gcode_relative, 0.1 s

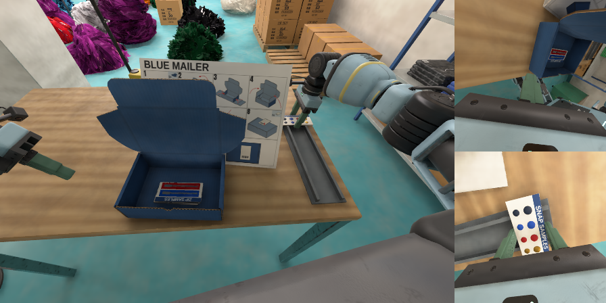R 670 -398 28, 2 14 -99, 98 -21 -1, 57. L 499 285 140, -15 -54 -83, -21 -80 56, 0. Base. Head -13 50. Camera 207 -17 473, 63 -15 -77, -23 -97 0

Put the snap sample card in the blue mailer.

T1 G91 G1 X-3.4 Y0.9 Z13.7 A0.0 B0.0 C0.0 S49.1
